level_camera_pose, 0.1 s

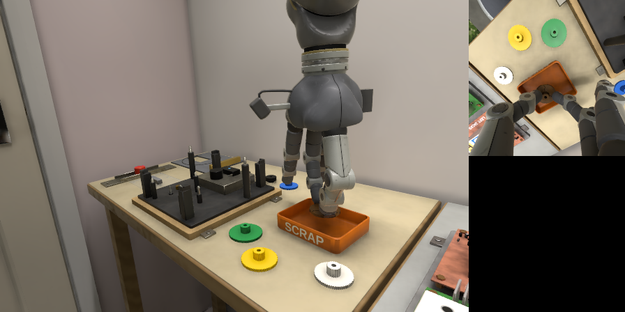R 121 170 385, 0 100 0, -5 0 100, 18, tips 0 -21 176, 30 102 174, 0 20 179, -30 97 176. Camera 1028, -2 25 97, 100 7 0
R530542346500600500495500600018t500500500i500500500m500500500r500500500

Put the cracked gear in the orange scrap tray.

R530546346500600500495500600003t500511496i500506496m500481493
